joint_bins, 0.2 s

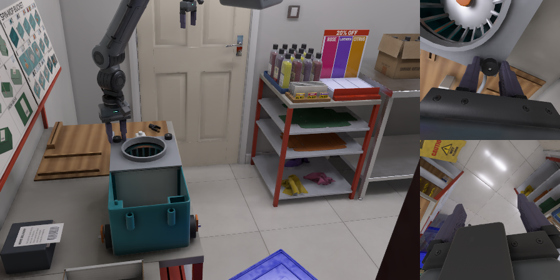R joints 101 49 -118 95 -70 6 136, 502 -329 389, 0 0 -100, 0 -100 0, 94. L joints 16 92 -73 93 -33 -1 57, 204 608 193, 0 1 -100, 57 82 0, 35. Torso joints 754. Base. Camera -586 1430 795, 41 -78 -48, -88 -48 4

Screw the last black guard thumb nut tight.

128 128 128 128 128 128 128 255 127 129 127 129 131 128 215 96 128 128 128 128
